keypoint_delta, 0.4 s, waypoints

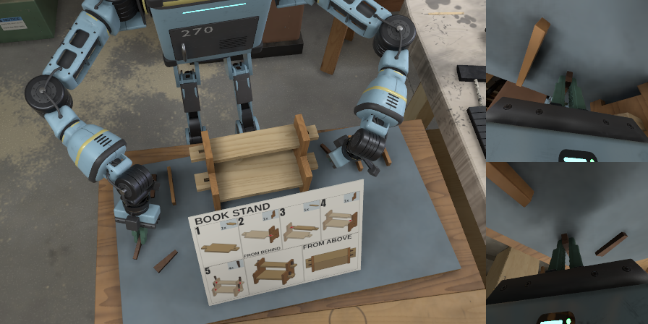R -292 1186 394, -7 91 -40, 98 -1 -20, 9. L 273 1186 654, -23 91 34, -82 1 -57, 9. Base. Camera 1227, 0 88 47, 100 0 0

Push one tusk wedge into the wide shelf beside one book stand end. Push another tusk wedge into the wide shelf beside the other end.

R505449496529516541510513538 L505457512489501472478509455
